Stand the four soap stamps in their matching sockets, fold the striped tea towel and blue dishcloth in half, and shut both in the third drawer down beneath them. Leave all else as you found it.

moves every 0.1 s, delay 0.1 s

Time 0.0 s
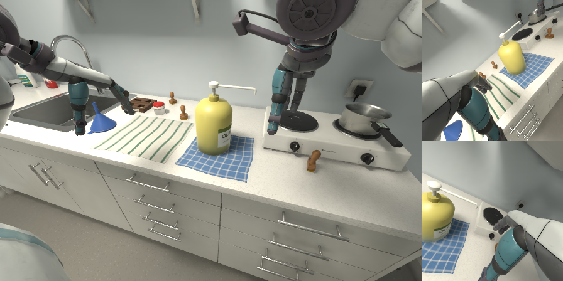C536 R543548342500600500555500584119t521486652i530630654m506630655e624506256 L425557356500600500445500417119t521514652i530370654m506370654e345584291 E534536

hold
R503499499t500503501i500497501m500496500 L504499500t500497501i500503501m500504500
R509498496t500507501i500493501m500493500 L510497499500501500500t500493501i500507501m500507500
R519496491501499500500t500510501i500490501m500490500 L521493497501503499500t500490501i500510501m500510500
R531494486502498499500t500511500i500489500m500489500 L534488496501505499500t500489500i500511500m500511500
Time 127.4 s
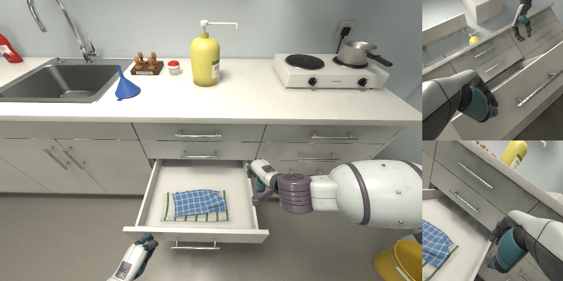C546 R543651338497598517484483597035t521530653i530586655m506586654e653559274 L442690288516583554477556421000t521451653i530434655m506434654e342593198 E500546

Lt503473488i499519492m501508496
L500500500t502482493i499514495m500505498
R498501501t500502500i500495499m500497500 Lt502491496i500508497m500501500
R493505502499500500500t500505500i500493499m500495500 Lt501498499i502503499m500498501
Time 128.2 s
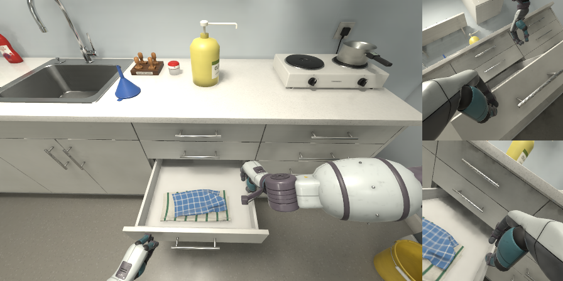C546 R535657339498599514485486598024t521535653i530579655m506580655e648563281 L442690288516583554476556421000t520449652i531435655m506435654e342594198 E500546

R457532508495501499500t500503500i500495500m500495500e458525537
R457533508495501499500t500503500i500495500m500495500e456525534
R460535506496501500500t500504500i500495500m500495500e458526527
R467540503497501500500t500504500i500495500m500495500e463528518 Li500502499
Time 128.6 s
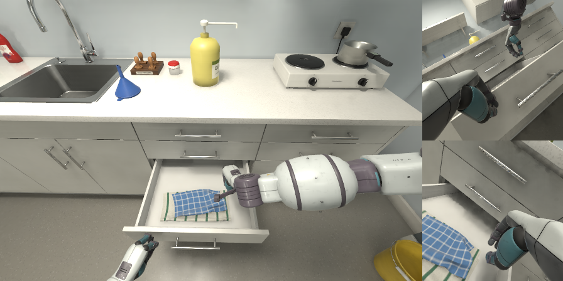C546 R517671342499600506487494599015t522538653i530573655m506574655e630573297 L442690288516583554477556421000t520450652i530435655m506435654e342594198 E500546

R476545500498501500500t500504500i500495500m500495500e469530510
R486546496t500504500i500495500m500495500e478529502
R493541493t500504500i500495500m500495500e486525497
R497529493t499504500m500496500
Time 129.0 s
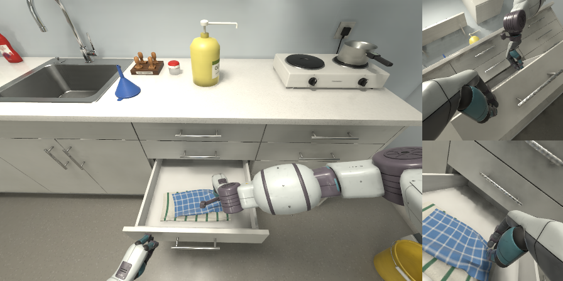C546 R508690341500600503488497599004t522543653i530567655m506568655e616585303 L442690288516583554477556421000t520450652i531435655m506435654e342594198 E500546

R499519493t499504501
R499513491t500504500 Lt501498500
R499510489t500505500
R499506488t500504499i500498499m500499499
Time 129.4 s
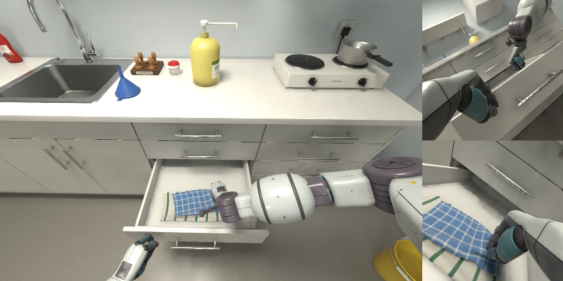C546 R507698338499600503488497599000t521547654i530565655m506565655e614592301 L442690288516583554477556421000t520450653i531435655m506435654e342594198 E500546

R499502487t501513496i500491497m500495498e500503498 Lt501498499
R499501486t502521492i499485494m500493497e500501499 Li499502499
R499500487t502517493i499487495 Lt501498499
R500501486t504528487i499479491m501491496
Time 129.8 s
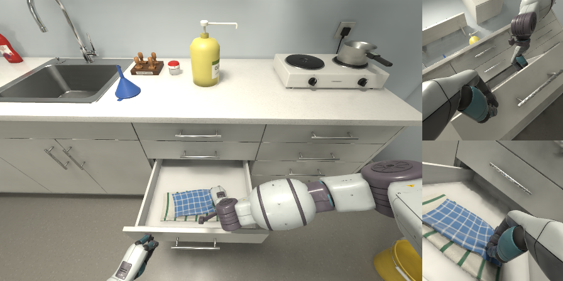C546 R506700332499600504488496599000t520551653i530563655m506561653e614593300 L442690288516583554477556421000t520450652i530435655m506435654e342594198 E500546

R500495489t506533484i499475488m501490495
R501484494t506533484
R503471499i500475488e508484504
R506460502t506533484e513475506
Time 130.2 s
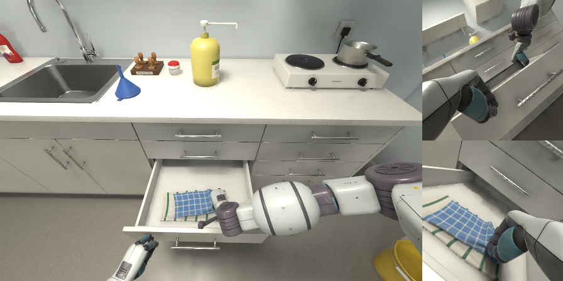C546 R507695329499600504488496599000t520552652i530562655m506559653e615594298 L442690288516583554477556421000t520450652i530435654m506435654e342594198 E500546

R510453505t505530485i498478489m501493495e518471503
R518453510501499500500t503514493i499493495m500505499e525468498
R526456515502499500500t501489500i500513501m499517502e530465493
R532461519503499500500t500476501i500523501m499524503e533466487
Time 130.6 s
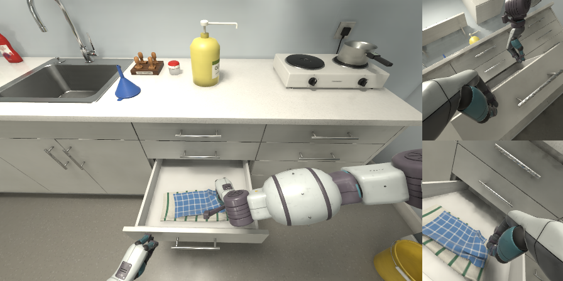C546 R513675332499600505487494599000t520553651i530564654m506562652e623582299 L442690288516583554477556421000t520450652i530435654m506435654e342593198 E500546

R535463522503499500500t500476502i501519501m500517502e534466483
R536465522503499500500i500515500m501513500e533468480
R535466522503499500500e531470478
R532469520503499501500t501499500i499503500e527473478
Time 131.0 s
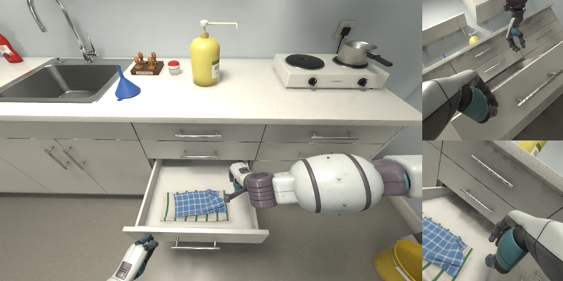C546 R528660341499599510485490598035t520530653i531585655m506584654e638567292 L442690288516583554477556421000t520450652i530435654m506435654e342594198 E500546

R527474517502499501500i499500499m500501500
R519482512502499500500
R511490507i500499500
R504496503
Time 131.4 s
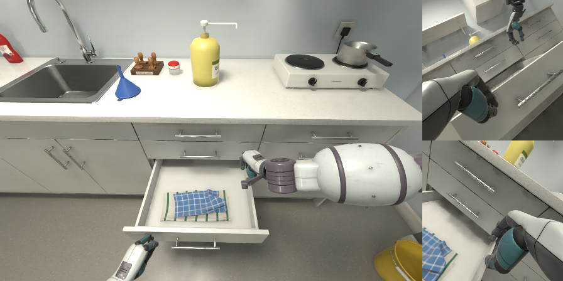C546 R538650348498599514484486598037t521529653i529586654m506586654e647558284 L442690288516583554477556421000t520450652i530435654m506435654e342594198 E500546

hold
hold
L500500506501500500500
L500500513501499499500e502505506
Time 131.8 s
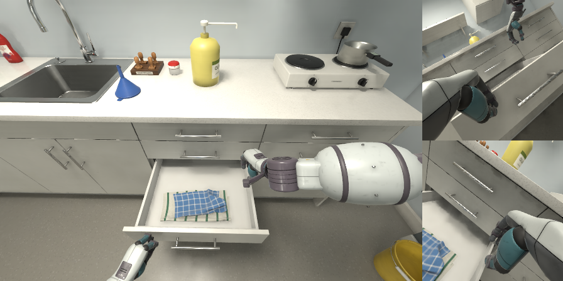C546 R538649348498599514484486598036t521529653i530586655m506586654e648557283 L442690288516583554477556421000t520450652i530435654m506435654e342594198 E500546

L500500520502498499500
L501501526503498499500
L501501536503498500500
L501501544502497500500
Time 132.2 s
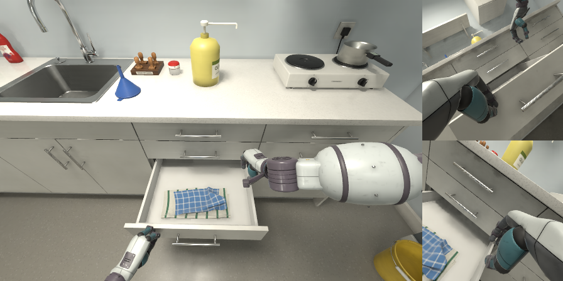C546 R538649348498599514484486598036t521529653i530586655m506586654e648557283 L442690298516580557479559422000t520450652i530435654m506439653e344597200 E500546

L501501550502496500500e512522516
L501500553502496499500e514523519
L500500555502496500500e515523519
L500499554502496500500e517524520
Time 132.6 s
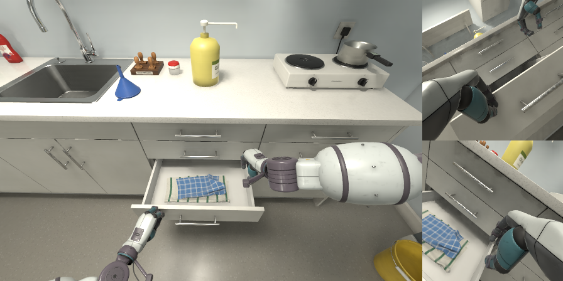C546 R538649348498599514484486598036t521529653i530586655m506586654e648557283 L443690319513578561484562423000t521450652i530435654m506438653e349607206 E500546

L501499554503495500500e518524522
L502500553503496499500e520523524
L501500554503496499500e520521525
L501499553502496500500e521521526
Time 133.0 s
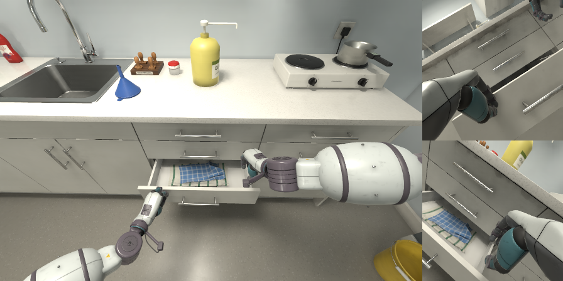C546 R538649348498599514484486598036t521529653i530586655m506586654e648557283 L443690342509576565489565425000t521450652i530435654m506438653e357617215 E500546

L501499553502495500500e522520527
L501499553503495500500e524518528
L501500551503496500500e524516529
L501500547502497500500e522514528
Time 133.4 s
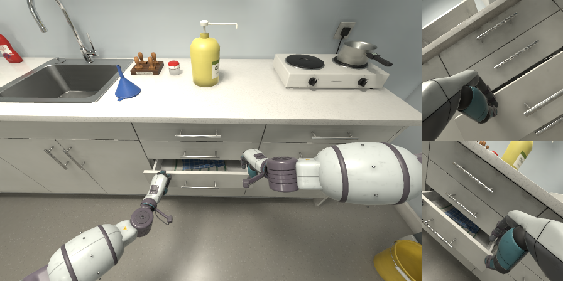C546 R538649348498599514484486598036t521529653i530586655m506586654e648558283 L443690365505573568494568427000t521450652i530435654m506439653e367626227 E500546

L501500537501497500500e518511522
L501500528501498500500e515508517
L502500521502498500500e512506513
L501500518
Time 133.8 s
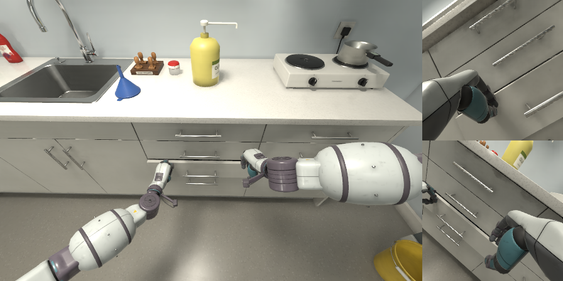C546 R538649348498599514484486598036t521529653i530586655m506586654e648557283 L443690380502572570497570428000t521450652i530435654m506437653e375631236 E500546

L501500515501499500500
L500500512
L500500506500499500500
hold
